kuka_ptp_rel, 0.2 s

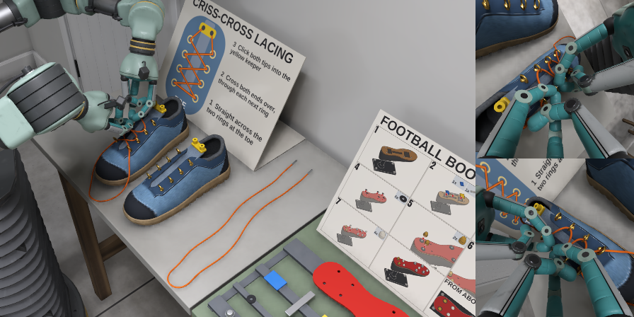R joints 123 9 -122 126 -150 66 84, 496 51 106, 66 31 -69, -53 -46 -71, 8, tips 0 24 111, 6 2 144, -5 2 144. L joints 99 26 -94 75 -83 103 -140, 514 65 107, -32 -43 -84, -83 -31 47, 10, tips 0 -28 101, 6 -1 145, -4 -1 144. Torso joints 204. Base. Camera 423 -1027 1000, 22 68 -70, 95 -31 0

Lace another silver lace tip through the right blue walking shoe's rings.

R: GRIP(10.6)
R: SET_thumb({thumb_x 0.0, thumb_y 0.1, thumb_z 1.4})
R: SET_index({index_x -4.7, index_y -0.1, index_z -3.1})
R: SET_middle({middle_x 5.0, middle_y -1.7, middle_z -3.1})
L: GRIP(12.8)
L: SET_middle({middle_x 0.7, middle_y -2.0, middle_z 0.1})
